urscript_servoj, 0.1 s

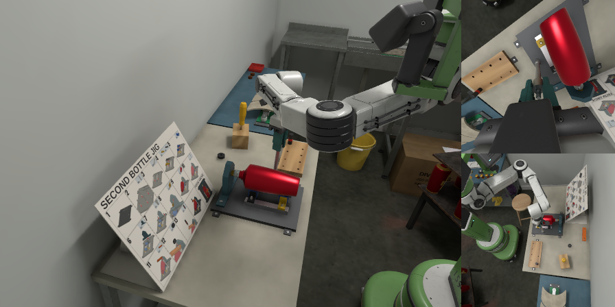R joints -54 84 100 115 -80 -84 137, 709 -26 187, 0 0 -100, 33 94 0, 21. Torso joints 496. Base. Camera 616 934 797, 22 -79 -57, -96 -29 4
servoj([-0.9361, 1.4682, 1.7370, 1.9993, -1.4037, -1.4634, 2.3958])
rq_move(198)
set_torso([0.496])
set_base([0.000, 0.000, 0.0000])

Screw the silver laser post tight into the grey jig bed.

servoj([-0.9372, 1.4670, 1.7383, 1.9983, -1.4027, -1.4611, 2.8600])
rq_move(157)
set_base([0.000, 0.000, -0.0001])
